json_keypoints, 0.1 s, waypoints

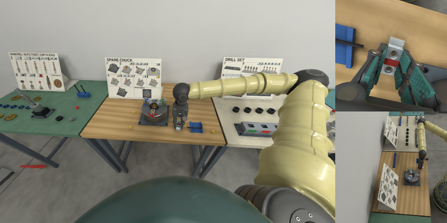R 523 -196 895, 0 0 -100, 36 93 0, 25. Base. Head -15 45. Camera 129 -22 1426, 68 -18 -71, -26 -97 0
{"arm": {"points": [522.9, -195.5, 1015.2, 515.2, -216.7, 895.2, 531.3, -175.1, 895.1]}, "base": [0.0, 0.0, 0.000], "head": [-0.261, 0.785]}

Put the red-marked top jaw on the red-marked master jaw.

{"arm": {"points": [527.7, -186.7, 1046.8, 518.0, -199.4, 926.8, 538.3, -174.8, 926.8]}, "base": [-0.2, 0.0, 0.000], "head": [-0.244, 0.778]}
